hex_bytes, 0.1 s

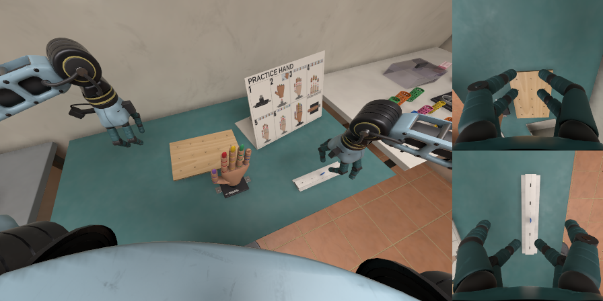R 364 452 254, 19 98 8, 38 0 -92, 112, tips 19 -66 131, 19 66 131, -19 20 131, -19 -20 131. L -286 366 297, 0 100 0, -21 0 98, 33, tips 19 24 131, 19 -25 131, -19 -24 131, -19 24 131. Base. Camera 566, 0 83 55, 100 0 0

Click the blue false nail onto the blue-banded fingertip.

82081489780A7F9809000800800800800800800800800800800800800800800800800800800B53800800800800800800800800800800800800800800800
